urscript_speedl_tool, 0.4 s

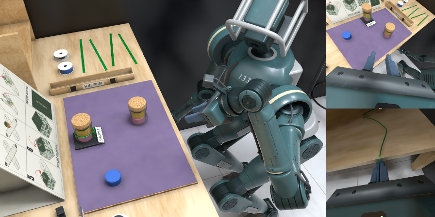R -134 1488 1338, -75 61 -23, -29 0 96, 1. L 66 673 698, -63 67 40, 54 0 84, 30. Base. Camera 1714, -2 68 73, 100 3 0

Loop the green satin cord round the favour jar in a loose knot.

speedl(in_tool([-0.030, -0.036, -0.084, 0.45, -0.10, -0.40]), a=5) # right
rq_move(254) # right
speedl(in_tool([0.000, 0.000, 0.000, 0.00, 0.00, 0.00]), a=5) # left
rq_move(186) # left
set_base([0.000, 0.000, 0.000])
